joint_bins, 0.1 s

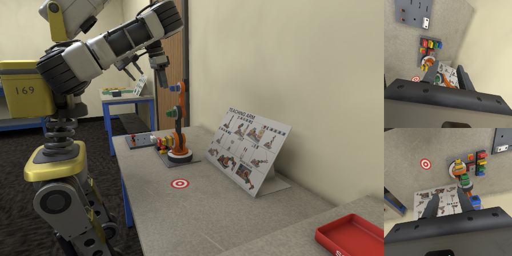R joints 117 1 -93 91 -75 87 -92, 388 78 1142, 20 0 -98, 0 100 0, 44. L joints 111 105 -76 138 -88 86 129, 331 369 1167, 60 0 -80, 80 8 59, 44. Torso joints 463. Base. Camera 114 -857 1242, 38 88 -29, 92 -40 -1

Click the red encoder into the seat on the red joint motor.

128 128 128 128 128 128 128 101 126 139 113 127 119 117 135 102 129 128 128 128
